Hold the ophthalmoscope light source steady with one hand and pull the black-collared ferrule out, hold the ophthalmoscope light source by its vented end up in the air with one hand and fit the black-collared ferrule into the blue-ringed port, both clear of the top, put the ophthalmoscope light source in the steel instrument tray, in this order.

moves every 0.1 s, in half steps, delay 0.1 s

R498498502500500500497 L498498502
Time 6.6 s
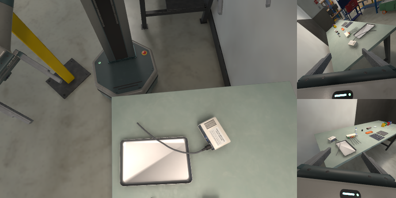C570 R419619292579542456447511416128e327657357 L570616368494542410414543526128e566651486

R506500501500498502500 L495502494500498502500
R520502500500496504491 L492508481502494504497
R546508499501492508500 L485522455507488507500
R574516496501488512490 L478536426511480511500
R598522495502484516500 L471548403516474514500
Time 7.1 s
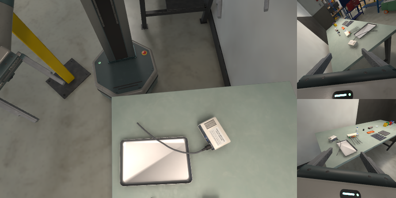C570 R425620292579545459450510414106e331656353 L568620362497545411411540523125e568649482

R612526494502482520490 L468554389516468518495
R616526493502480522500 L465556387516468518500
R614524495502480520500e598472437 L466556389516468518500e543482362
R612522496500482520491e598472445 L466556391516468518500e523498346
R612524496500482520500e601470449 L466556391516468518500e499518331
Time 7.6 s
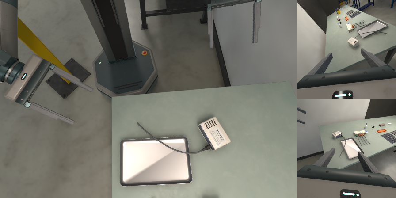C570 R449626290577557470461505408087e349650340 L561632339510556418404526506120e578645458

R612524496500482520490e599464451 L463556387516468518496
R614524495502480520500e602460454 L461556386518468520500
R616524495502480520490e606456458 L459556382518468520497
R616524493502480522500e608452462 L457556382518468520500e433526328
R616528495502480522488 L455560384518466520500e449498347
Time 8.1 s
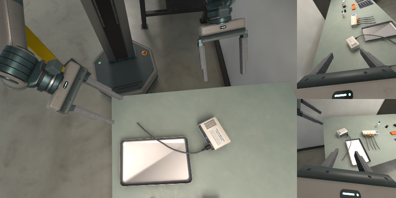C570 R473631288571568482473502404067e370642331 L555644315519568429402512486113e570652423

R614534495501478524500 L457566388518466520500e467472367
R606546496501478524500 L463574400518464520500e483454387
R592562498500478522500 L473586417518466520500e484460411
R570570498502482518500 L481590438516470518497e489468435
R544564499502488514500 L488578461512478515500e492480461
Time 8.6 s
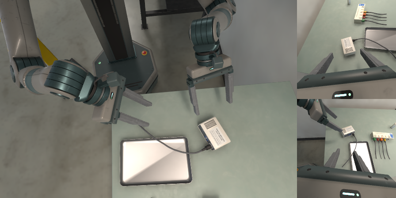C570 R494642287560580493489500401055e390633327 L548660295524579444407503463110e565645401

R520548500501492508500 L492556481507484509500e494490479
R506526501 L495532494
R498512502
hold
L498498502
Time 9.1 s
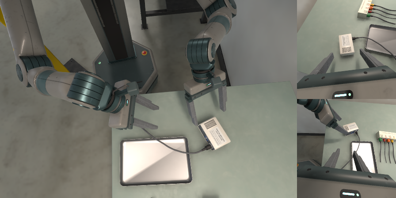C570 R497648287557582496492500400055e393633327 L547668293525582448410500457110e565644399

hold
hold
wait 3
R496494502 L496494502
R494494505 L494494503
hold
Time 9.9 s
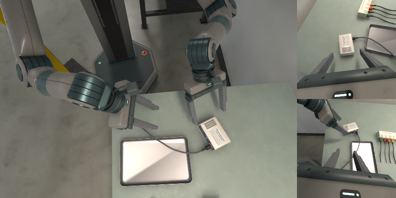C570 R497648287557582496492500400055e393633327 L548668293525582448410500457110e565644399

hold
hold
hold
L500508498500500500496
L501522494500500500488
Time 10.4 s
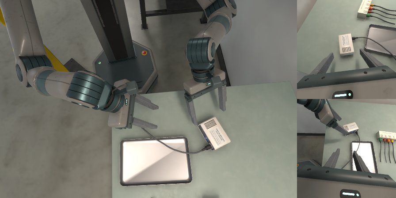C570 R497648287557582496492500400055e393633327 L547668293525582448410500457106e565644399

L504544485
L508560479500500500494
L509568477
L510564479
L506550483
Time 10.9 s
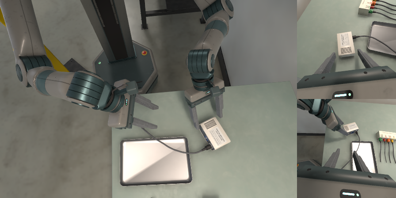C570 R497648287557582496492500400055e393633327 L549679289525582449410500457092e562647399

L503534488
hold
L500506498500500500497
L498500502500500500497
L498498502
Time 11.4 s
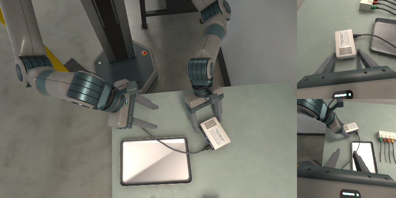C570 R497648287557582496492500400055e393633327 L550684287524582449410500457089e561649399

L498498502500500500460
L498496502500500500460
L498496502500500500490
L498494502500500500490
L498486502500502500490
L496472502500504500500
L494446503500508500500
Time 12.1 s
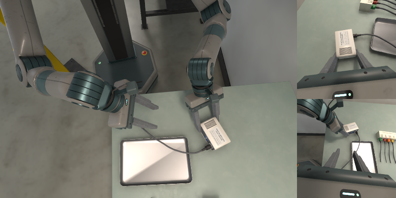C570 R497648287557582496492500400055e393633327 L550684287524583449409500457070e562648399

L486424504498510498500
L473412511498518498500
L458416521498524498500
L441430531498532500500
L428444540498536500500
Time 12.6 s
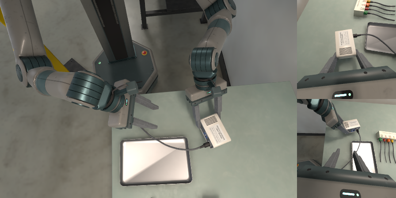C570 R497648287557582496492500400055e393633327 L547672288519583447406500466070e565643398

L415460546498540500500
L409468550498540500500
L405474553498540500500
L409476550498538500500
L426480542500532500500
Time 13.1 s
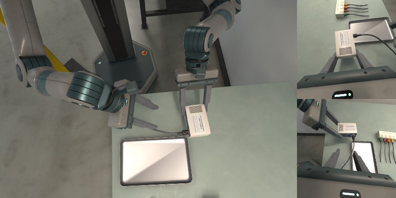C570 R497648287557582496492500400055e393633327 L529663298503582443400500495070e569641402

L445484532500524500500
L468488518
L483492510
hold
hold
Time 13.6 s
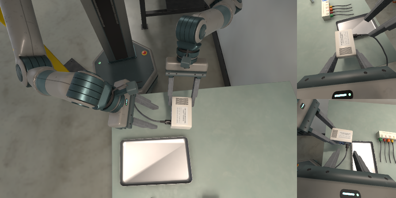C570 R497648287557582496492500400055e393633327 L520661303496583444400500508070e569641402

L496496502496500500500
hold
hold
hold
R504506500500500500495
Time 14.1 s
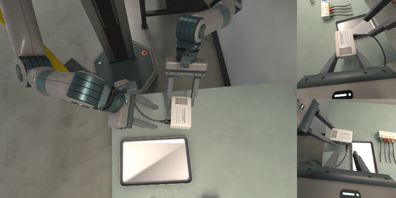C570 R497648287557582496492500400055e393633327 L520661303495582443400500508070e569641403

R512518499500500500487
R524536499
R534548498498500500496
R538554500 L498494502
R536550500
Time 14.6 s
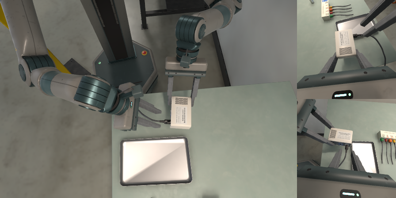C570 R500653287557582496492500400038e395634328 L520661303496582443400500508070e569641403

R526540499
R518528500
R508514501
R502504502500500500497
R498500502500500500497
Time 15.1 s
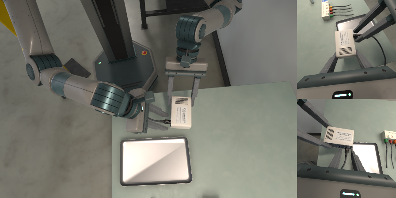C570 R506661286557582495492500400038e399636331 L520661303495582443400500508070e569641403

R498498502500500500465
hold
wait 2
R496496502
R490496503
R484496504
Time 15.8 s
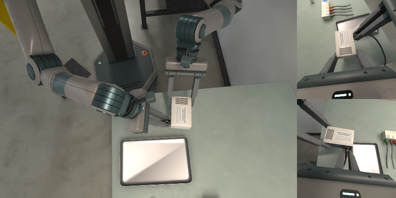C570 R507662286557582495492500400015e400636331 L520661303495582443400500508070e569641403

R472498505
R462498504
R454498503
R448498504e468516502
R450498504
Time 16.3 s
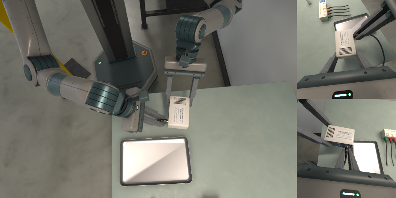C570 R501661287558581495492500400014e394639331 L519661303493582443401499511070e569641403

R456498507
R476496519
R489496529
R500496540
R505498544
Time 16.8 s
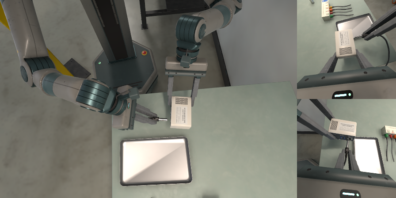C570 R496661290557582495492500400014e390641332 L520661303495582443400500508070e569641403

R506498536
R505498524
hold
hold
hold
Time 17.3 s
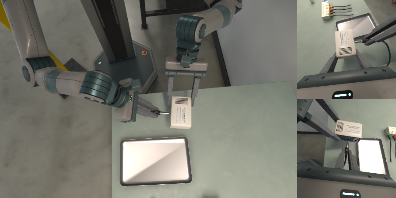C570 R498662295557582495492500400014e390643333 L520661303495582443400500508070e569641403

hold
R500498504500498498500
R504498504500498496500
R506500503
R506498501
R508498501
R510496501
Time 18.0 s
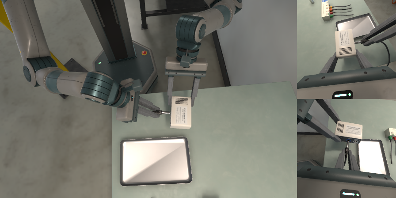C570 R499662295558581496493500400014e391643333 L520661303495582443400500508070e569641403

R516496500
R520496500
R526496501
R530498501
R536496502500498496500
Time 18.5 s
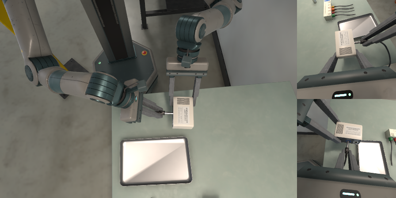C570 R502662295557582496493500400015e394642333 L522661303498582443400501505070e569641403

R538496502
R541496504
R533498504
R525496503500498498500 L486494502
R519496506
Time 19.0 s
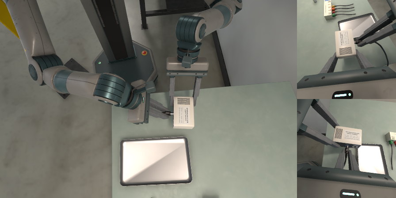C570 R508662294558581496494500400015e399640333 L522661303498582443400501505070e569641403

R505496506500500498500
R493498507500502498500
R487496508
R485498508500502500500
hold
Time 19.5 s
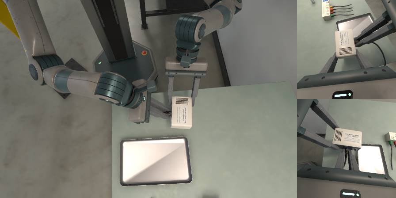C570 R507662294558581495492499400015e398640333 L520661303496582443400500508070e569641403

hold
hold
R496498504502498500514
hold
hold
hold
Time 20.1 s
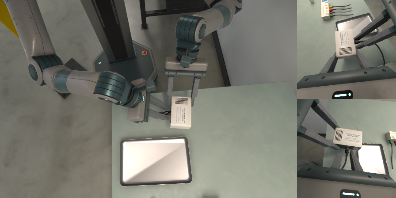C570 R507662295558582496493500400028e398640333 L520661303495582443400500508070e569641403

R494496501
R490486501
R480474502e494498497
R462454504
R442440502500502500505 L496494500
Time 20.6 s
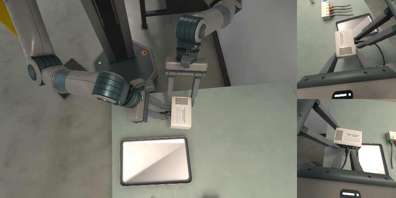C570 R506660294558582496493500400028e397640332 L520661303495582443400500508070e569641403

R417438495500508500500 L491494489
R394446488500516502504 L483496472498498500500
R377460481500522504500e418502489 L470500443498494500500
R366470475503524506504e415504493 L459504418498492500500
R362478473503526506500e411506498 L449506399498490500500
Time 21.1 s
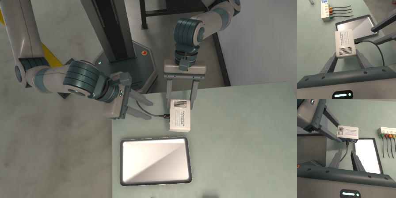C570 R487649292556582491484500401042e382639329 L518662297496582443400500506070e564642396

R362480471503526506504e409502500 L443506388498490500500
R362482473503528506500e408500502 L441508384498490500500
R362482473503528506503e410498504 L441514386498490500500
R364482475503526506500e412496506 L446528395498492498500
R373482476501524506500e408484504 L454544411496494498500
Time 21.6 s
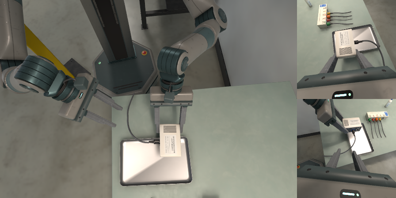C570 R459646286551584482465500406049e363640330 L507665274500583444400499499070e547641377

R397486481501520506500e422482503 L467562437496496498500
R426488486500514504500 L480572464
R459492494 L490570485
L500558496
L500540500
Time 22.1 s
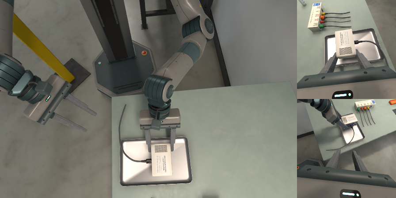C570 R442643283546585477455500411049e351637330 L501678263502582443400500497070e539645374

L500526504
L498512504
hold
L500498502
hold
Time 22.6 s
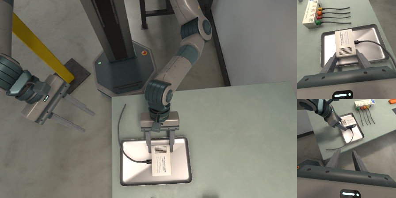C570 R441643283546586477455500411049e351637330 L501683263502582443400500497070e538647375

R500498502500502500500
hold
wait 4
R502498504 L502498504
hold
hold
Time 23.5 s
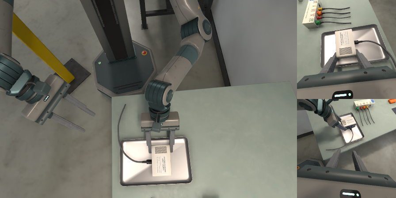C570 R442643283546586476454500411049e352637330 L501683263502582443400500497070e539647375

hold
hold
L500500502500500500526
hold
hold
hold
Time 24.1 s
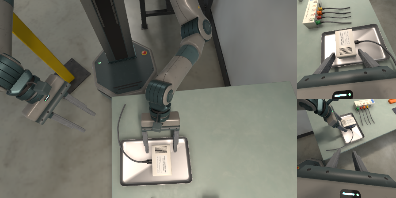C570 R442643283546586476454500411049e352637330 L502684263502582443400500497096e539647375

L500492502
L500482504
L501464508
L500444514
L498424518
L498412522
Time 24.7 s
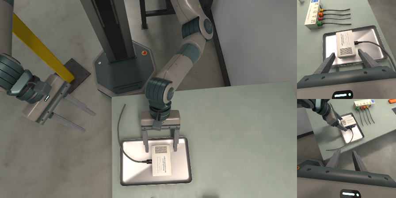C570 R442643283546586476454500411049e352637330 L502678264502582443400500497096e540645375

L499406524
L499404528
L501412526
L498432522
L500454514
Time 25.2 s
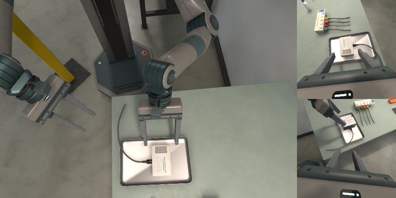C570 R442643283546586476454500411049e352637330 L501660269502582443400500497096e544638372

hold
hold
L500496504
hold
hold
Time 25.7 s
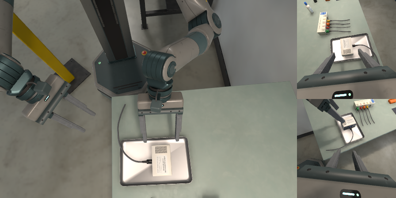C570 R442643283546586476454500411049e352637330 L501656270502582443400500497096e544637371

hold
hold
hold
hold
hold
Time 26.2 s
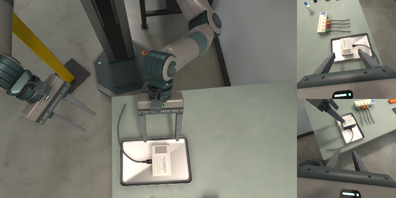C570 R442643283546586476454500411049e352637330 L501656270502582443400500497096e544637371

hold
hold
hold
hold
hold
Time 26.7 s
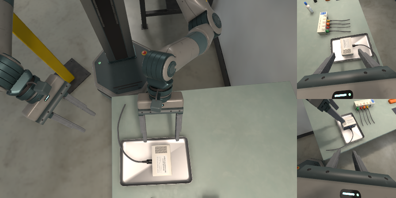C570 R442643283546586476454500411049e352637330 L501656270502582443400500497096e544637371

done
